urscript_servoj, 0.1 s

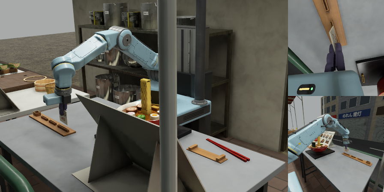R joints -14 52 -9 61 -28 83 -98, 706 75 89, 0 -20 -98, -99 10 -2, 1. Torso joints 449. Base. Camera 1310 1266 540, -64 -71 -29, -74 67 -3
servoj([-0.2468, 0.9015, -0.1616, 1.0582, -0.4877, 1.4410, -1.7125])
rq_move(250)
set_torso([0.449])
set_base([0.000, 0.000, 0.0000])

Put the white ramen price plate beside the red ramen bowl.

servoj([-0.3005, 0.8960, -0.2068, 1.0470, -0.4398, 1.4843, -1.4712])
rq_move(254)
set_base([0.000, 0.000, -0.0001])
